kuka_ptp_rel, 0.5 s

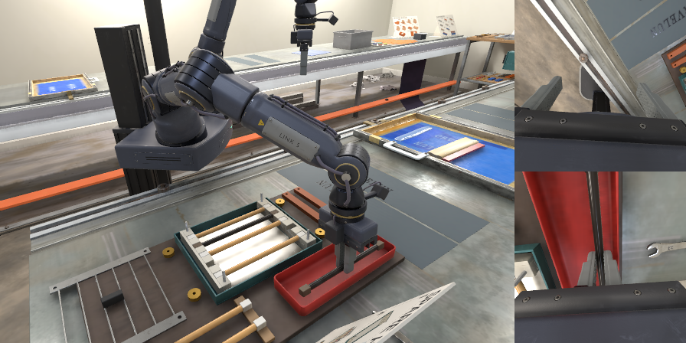R joints 48 60 30 55 -51 60 -55, 542 -553 49, 6 -7 -100, 66 -75 9, 10. L joints -33 27 -6 88 -16 75 34, 442 57 331, 0 0 -100, 0 -100 0, 110. Torso joints 590. Base. Camera 440 -1064 544, -13 87 -48, 99 13 -3

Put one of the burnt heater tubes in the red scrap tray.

R: PTP_REL {A1 0.02, A2 1.82, A3 -0.67, A4 -0.82, A5 -0.21, A6 -1.20, A7 -0.15}
R: GRIP(25.4)
